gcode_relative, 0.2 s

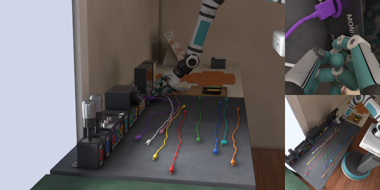R 708 -180 38, 69 0 -73, 23 -95 21, 17, tips 0 15 124, 14 -7 144, 8 13 144, 16 -11 102, 22 8 79. Base. Camera 360 1984 519, 19 -96 -21, -98 -19 0

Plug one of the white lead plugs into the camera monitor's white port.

G91 G1 X2.8 Y0.1 Z1.5 A0.0 B0.0 C0.0 S26.0
